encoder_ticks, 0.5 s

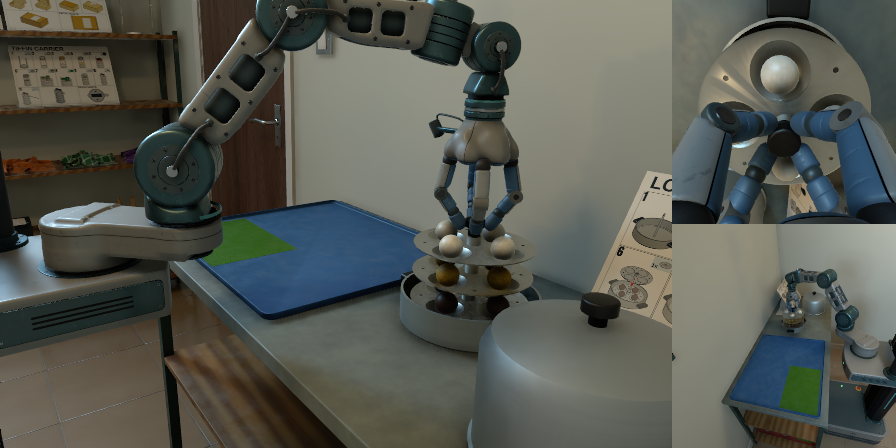R joints 45 -15 31 74 0 75 14, 573 -336 997, 0 0 -100, 73 -68 0, 25, tips 0 -21 158, 22 0 157, 0 23 157, -22 0 157. Torso joints 582. Base. Camera -79 -905 1243, 54 79 -29, 83 -56 1
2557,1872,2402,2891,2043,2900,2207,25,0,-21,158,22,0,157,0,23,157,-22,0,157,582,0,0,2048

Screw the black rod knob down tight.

2456,2012,2390,2911,2038,2892,2889,10,0,-6,150,3,0,147,0,3,147,-2,0,147,582,0,0,2048
